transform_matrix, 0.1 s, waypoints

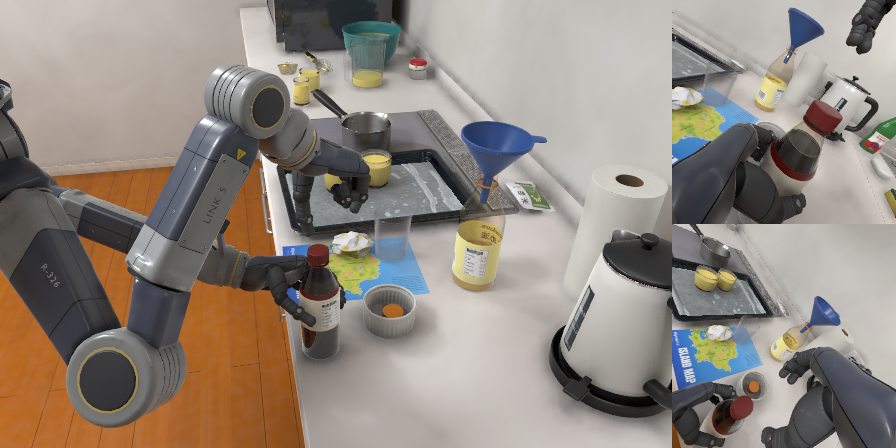R 387 -481 263, 6 -2 -100, 98 -19 6, 63, tips 15 8 124, 23 86 125, 6 86 125, -10 40 66, -21 39 59. L 383 -467 86, -14 -90 -42, -99 16 -2, 48, tips 19 -17 124, 22 -79 125, 5 -81 126, -12 -83 121, -28 -76 109. Camera -144 -864 678, 68 48 -55, 57 -82 -1
right matrix: 0.190 0.980 0.058 0.387 0.982 -0.189 -0.024 -0.481 -0.013 0.061 -0.998 0.263; gripper: 0.063; thumb: 0.015 0.008 0.124; index: 0.023 0.086 0.125; middle: 0.006 0.086 0.125; ring: -0.010 0.040 0.066; little: -0.021 0.039 0.059
left matrix: -0.084 -0.987 -0.139 0.383 -0.410 0.161 -0.898 -0.467 0.908 -0.018 -0.418 0.086; gripper: 0.048; thumb: 0.019 -0.017 0.124; index: 0.022 -0.079 0.125; middle: 0.005 -0.081 0.126; ring: -0.012 -0.083 0.121; little: -0.028 -0.076 0.109

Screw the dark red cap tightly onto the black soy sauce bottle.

right matrix: 0.311 0.931 0.192 0.389 0.950 -0.300 -0.088 -0.529 -0.024 0.209 -0.978 0.286; gripper: 0.069; thumb: 0.015 0.004 0.124; index: 0.023 0.090 0.125; middle: 0.006 0.089 0.125; ring: -0.010 0.040 0.065
left matrix: -0.066 -0.988 -0.140 0.383 -0.417 0.155 -0.896 -0.465 0.907 -0.001 -0.422 0.088; gripper: 0.034; thumb: 0.019 -0.023 0.123; index: 0.022 -0.076 0.125; middle: 0.005 -0.080 0.125; little: -0.027 -0.077 0.109
